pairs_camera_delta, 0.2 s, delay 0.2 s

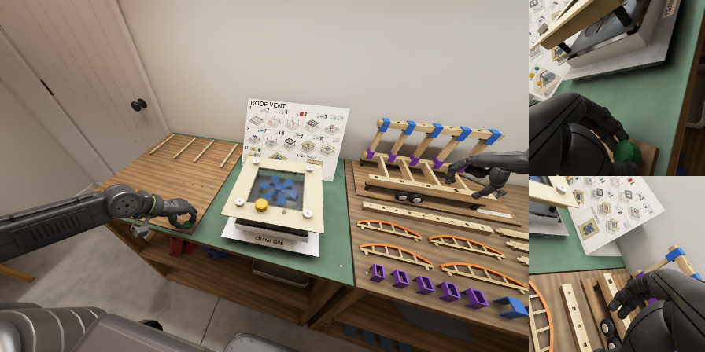R 478 26 423, 2 74 67, -34 -62 71, 40, tips 12 13 104, 20 66 105, 5 66 106, -8 34 56, -18 33 50. L -254 154 575, 0 73 68, -80 41 -44, 20, tips 13 -22 105, 20 -55 105, 5 -54 105, -8 -33 50, -18 -33 45. Base. Camera 540, 0 -73 -68

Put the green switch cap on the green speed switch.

R: position x=+0 y=+0 z=-1 grip=-1 thumb thumb_x=+0 thumb_y=+0 thumb_z=+1 index index_x=+0 index_y=+0 index_z=+1 middle middle_x=+0 middle_y=+0 middle_z=+0 ring ring_x=+0 ring_y=+0 ring_z=+0 little little_x=+0 little_y=+0 little_z=+0 | L: position x=+21 y=-74 z=-71 rotation rx=+0.0 ry=+0.4 rz=+1.0 grip=-15 thumb thumb_x=+1 thumb_y=-11 thumb_z=-3 index index_x=-1 index_y=+3 index_z=-1 middle middle_x=+0 middle_y=+5 middle_z=-1 ring ring_x=+0 ring_y=-1 ring_z=-2 little little_x=+0 little_y=-1 little_z=-2 | base forward=+0 left=+0 turn_left=+0.0
